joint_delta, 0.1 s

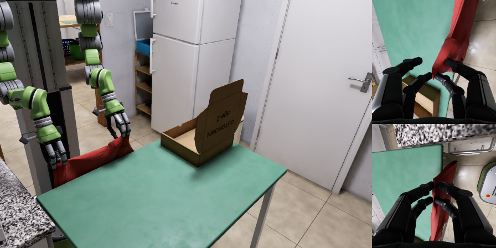R joints 2 -23 34 100 148 103 -34, 485 -206 86, 42 0 -91, -91 0 -42, 0, tips 18 -5 147, 18 11 147, -18 8 147, -18 -9 147. L joints -24 -21 40 94 18 -99 52, 513 66 123, 54 0 -84, -84 0 -54, 47, tips 19 31 146, 18 -31 147, -18 -9 148, -18 9 148. Torso joints 827. Base. Camera 1368 -522 747, -57 67 -48, 73 68 7

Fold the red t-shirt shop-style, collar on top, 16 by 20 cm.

R499521487478509479510500t500518490i500475487m500475486r500526486 L512530480466489537479501t500500500i500500500m500508497r500492497 B500500500
